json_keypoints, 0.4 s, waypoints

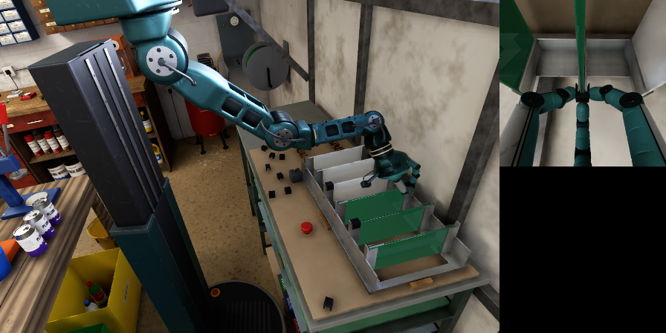R 699 63 140, 61 12 -78, 20 93 30, 16, tips 0 -19 152, 15 9 151, -11 6 149. Base. Camera 307 -666 766, -10 82 -57, 99 3 -14
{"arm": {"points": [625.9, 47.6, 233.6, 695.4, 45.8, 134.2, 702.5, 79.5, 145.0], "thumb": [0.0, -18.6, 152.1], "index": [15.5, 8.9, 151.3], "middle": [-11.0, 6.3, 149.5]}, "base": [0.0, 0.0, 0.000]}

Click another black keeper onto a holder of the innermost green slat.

{"arm": {"points": [623.3, 47.1, 215.0, 694.0, 52.3, 117.7, 698.1, 71.9, 123.9], "thumb": [1.0, -10.2, 147.9], "index": [7.4, 0.9, 146.2], "middle": [-3.0, 2.4, 144.3]}}
